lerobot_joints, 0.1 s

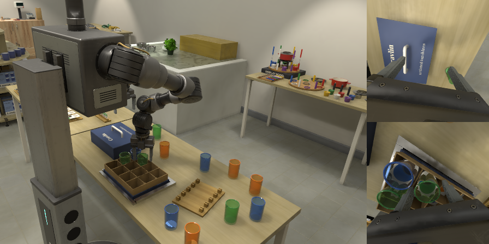R joints 68 2 -123 107 -63 -31 -25, 300 -63 879, 0 0 -100, 62 -79 0, 70. L joints 90 37 -123 108 -59 -9 -122, 460 282 995, 0 0 -100, 98 -18 0, 110. Torso joints 933. Base. Camera -519 -1025 1654, 69 59 -41, 67 -74 4
{"right_j1.pos": 67.6, "right_j2.pos": 2.4, "right_j3.pos": -122.8, "right_j4.pos": 106.8, "right_j5.pos": -63.4, "right_j6.pos": -30.7, "right_j7.pos": -24.7, "right_grip.pos": 64, "left_j1.pos": 90.4, "left_j2.pos": 37.0, "left_j3.pos": -122.8, "left_j4.pos": 108.2, "left_j5.pos": -58.6, "left_j6.pos": -9.4, "left_j7.pos": -121.7, "left_grip.pos": 100, "t1.pos": 933.1, "forward.pos": 0.0, "left.pos": 0.0, "turn_left.pos": 0.0}

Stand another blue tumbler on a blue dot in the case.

{"right_j1.pos": 71.8, "right_j2.pos": 2.4, "right_j3.pos": -121.2, "right_j4.pos": 112.7, "right_j5.pos": -66.7, "right_j6.pos": -28.7, "right_j7.pos": -19.0, "right_grip.pos": 64, "left_j1.pos": 90.3, "left_j2.pos": 37.0, "left_j3.pos": -122.8, "left_j4.pos": 108.1, "left_j5.pos": -58.5, "left_j6.pos": -9.4, "left_j7.pos": -121.8, "left_grip.pos": 100, "t1.pos": 934.2, "forward.pos": -0.1, "left.pos": 0.0, "turn_left.pos": 0.0}
